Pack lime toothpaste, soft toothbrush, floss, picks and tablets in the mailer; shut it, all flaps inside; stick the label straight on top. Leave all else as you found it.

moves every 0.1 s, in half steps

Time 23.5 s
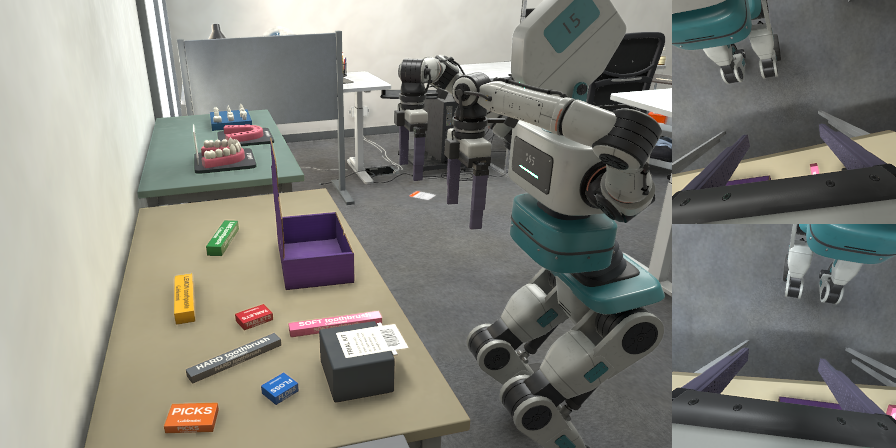C524 R548625618500600500514500401128e579570685 L565620531500600501515501401128e618566480

hold
R500492500
R500480500
R500460500
R500440500
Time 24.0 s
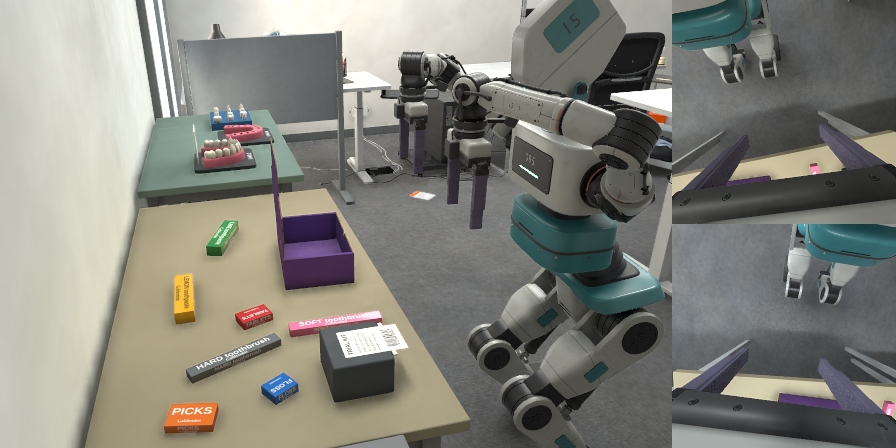C524 R548620618500600500514500401128e579568684 L565620531500600501515501401128e618566480

R500440500
R500456500
R500476500
hold
R500498500
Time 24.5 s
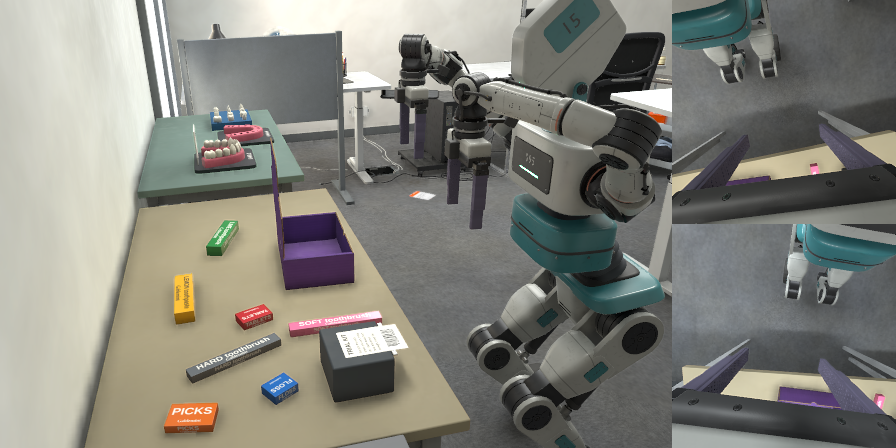C524 R548610618500600500514500401128e580565681 L565620531500600501515501401128e618566480

R500500500
hold
B503500500
B511500500
B523500500
B535500500
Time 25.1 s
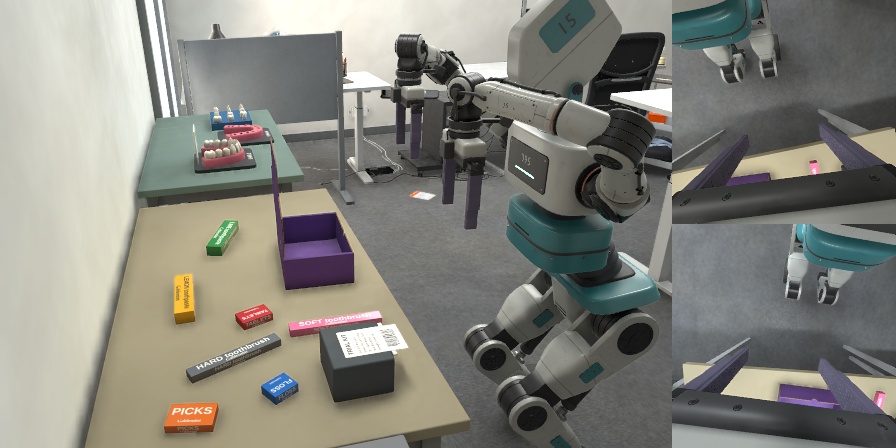C524 R543609617500600500515500401128e575565681 L560620530500600501515501401128e614566479

B544500499
B551500499
B557500500
B562500500
B564500499
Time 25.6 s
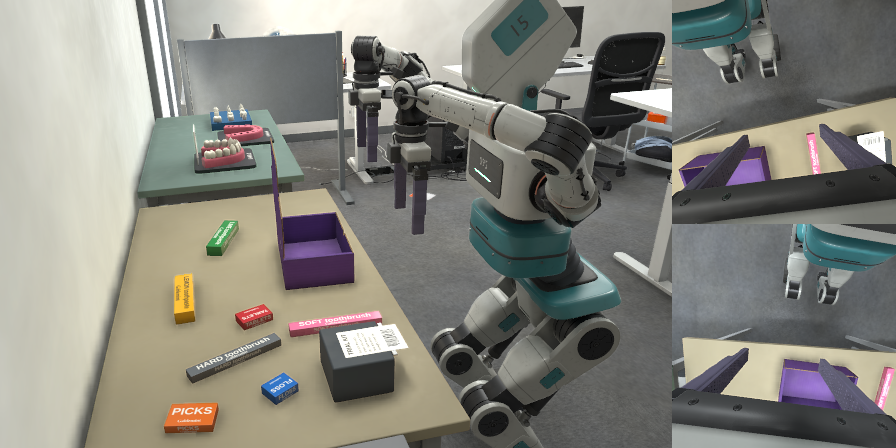C524 R514610613500600500514500401128e546565677 L531620526500600501515501401128e584566475

B564500499
B562500500
B558500500
B552500499
B545500499
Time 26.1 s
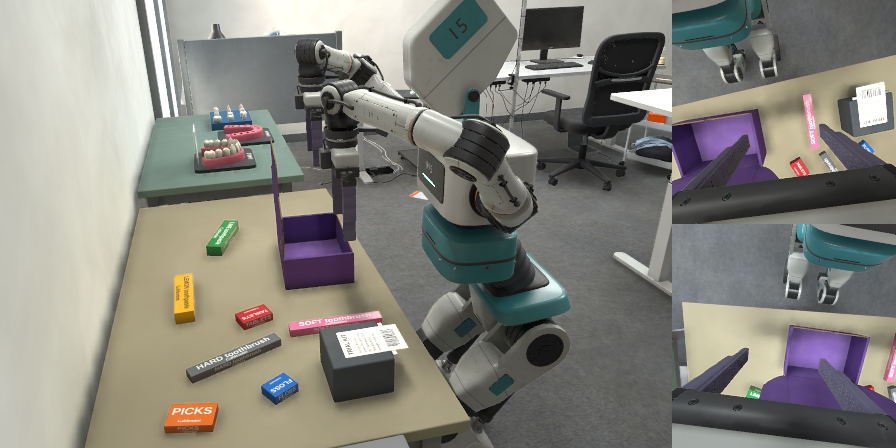C524 R480610608500600500514500401128e513565672 L497620521500600501514501401128e551566470

B536500500
B525500500
B514500500
hold
hold
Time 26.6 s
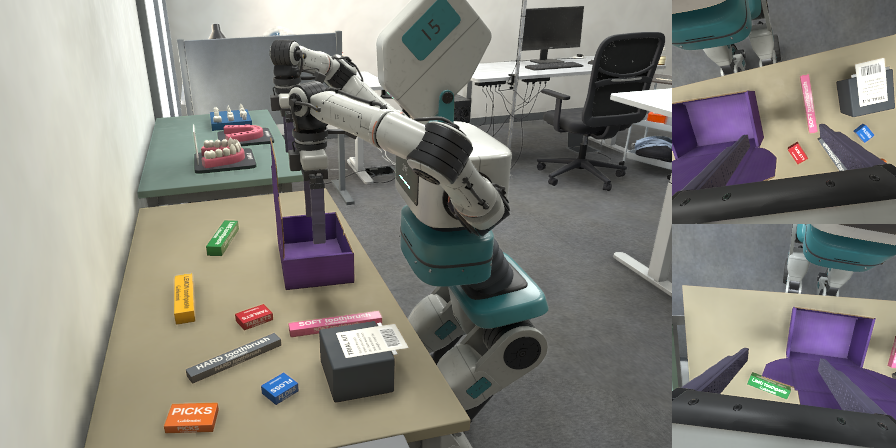C524 R468610607500600500514500401128e501565670 L485620520500600501514501401128e538566469

R498508514500506500460 L494506485500500502460 B500500500
R494520532500516500460 L480514468499502506460
R488534551500526500460 L464524444499502508460
R486542567500532500500 L454530424499504512500
R486546573500536500460 L447534414498504516460
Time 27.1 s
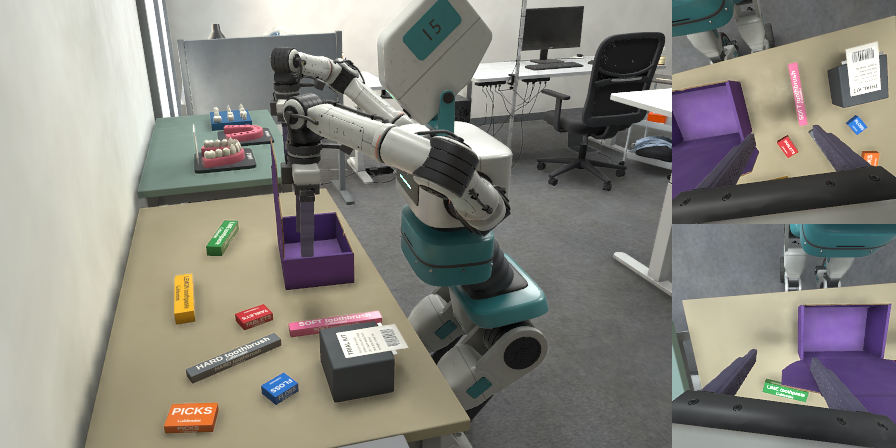C524 R467617617500600500496500400088e503570679 L478625508494600500512501401094e540572463

R486548575500536500469e524528557 L446538411498504516472e520534468
R488548575500536500500e526528553 L446538409498504514500e519532472
R488546575500538500500e525532549 L446536409498504516500e515534476
R486546575502538500500e525534545 L446536411498504516500
R484546573502536500500 L446536411496504516500
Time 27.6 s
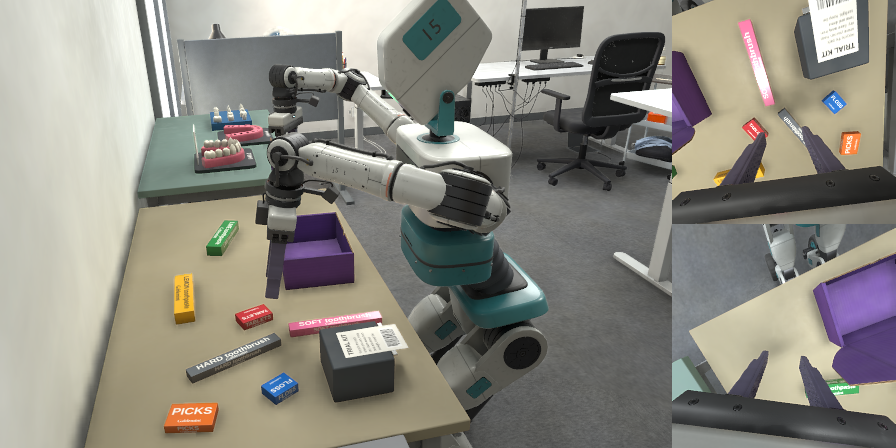C524 R463629636500600500464500407057e510579694 L464635485482598500509502400066e545581455

R483544564500536500500 L446534409496504516500
R480542552500536500500 L444534411498504516500
R474538533502536500500 L444536411498504516500
R466534514502536500500 L444536411498504516500e497524494
R460528494500534500500 L444536411498504518500e490520497
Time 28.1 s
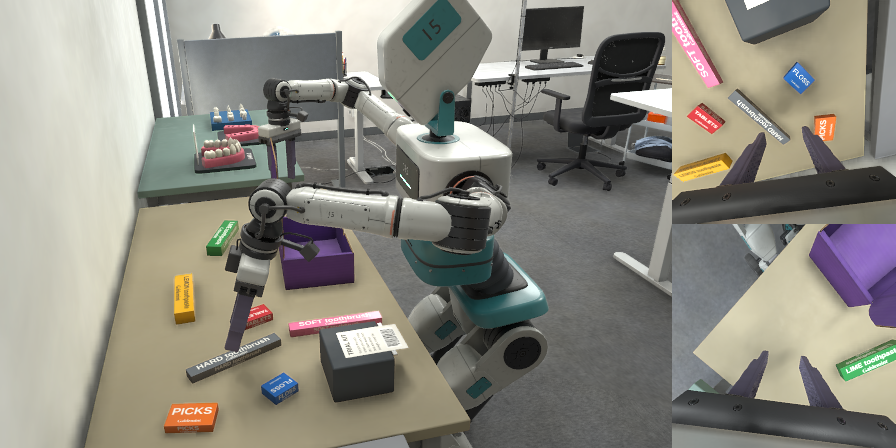C524 R456641650500600500431500427057e512586699 L447646458467594500504502400066e544590452

R457524475500534500500 L446534411498504516500
R451520456500536500500 L445534413498502516500
R444516441500536502500e452478442 L447532420498502516500
R443516435500536502500 L459524439499502512500
R441516435500536502500 L472512463499502508500
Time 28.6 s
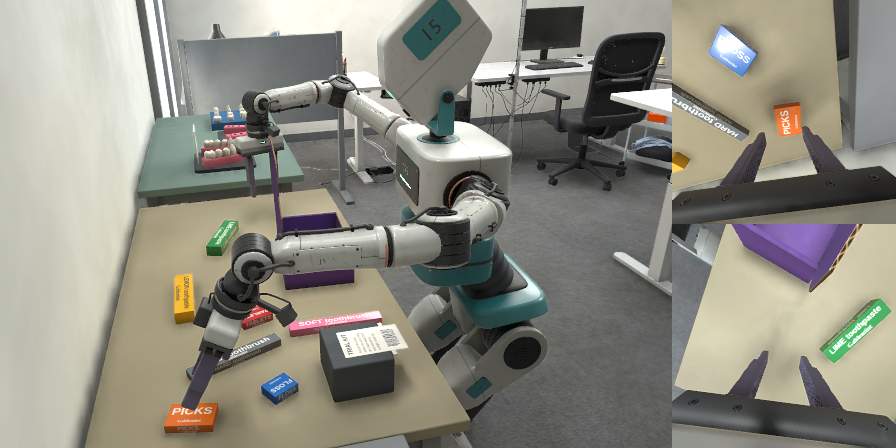C524 R442647638500600500411500455057e500582685 L434655435455589500501501400066e537597453

R441516435500536500500 L486504484
R441514433500536502500
R441514431500538502500
R441516433500538502500
R441516433500536502500 L498500500
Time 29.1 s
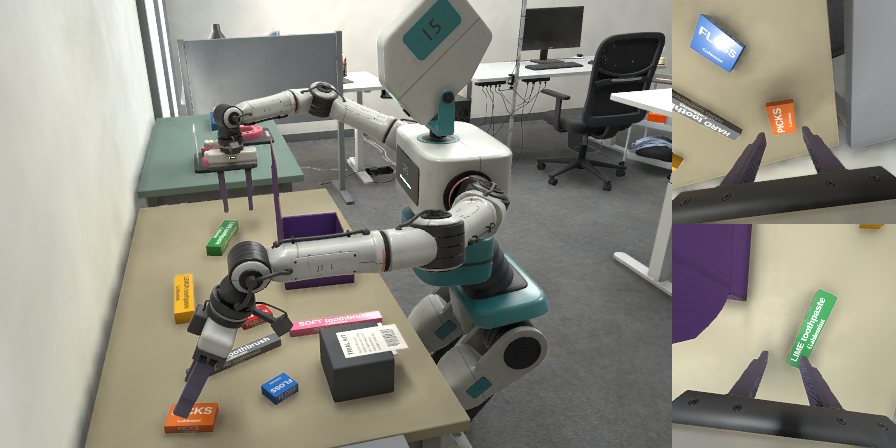C524 R427651621501600500401501487057e486584662 L432656433453588500500500400066e536598453

R445514435500534502500
R457510451500526502500
R469508468500518502500
R484504484
hold
